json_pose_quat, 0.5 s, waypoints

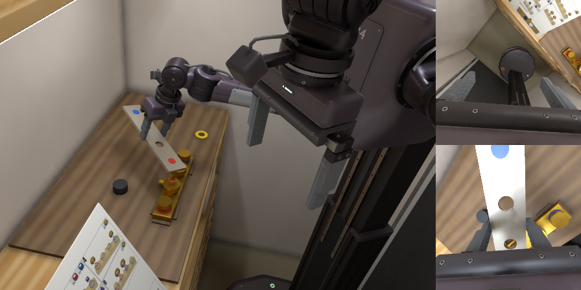R 401 -340 168, 26 -9 -96, -92 -34 -21, 57. L 354 230 532, 0 0 -100, 19 -98 0, 110. Base. Camera 564 512 809, -31 -73 -61, -94 31 11
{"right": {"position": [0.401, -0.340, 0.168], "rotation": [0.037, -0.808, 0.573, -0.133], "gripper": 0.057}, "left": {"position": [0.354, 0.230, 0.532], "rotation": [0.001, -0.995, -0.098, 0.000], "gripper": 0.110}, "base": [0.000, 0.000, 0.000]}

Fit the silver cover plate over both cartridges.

{"right": {"position": [0.356, -0.269, 0.146], "rotation": [0.011, -0.566, 0.825, -0.013], "gripper": 0.049}}
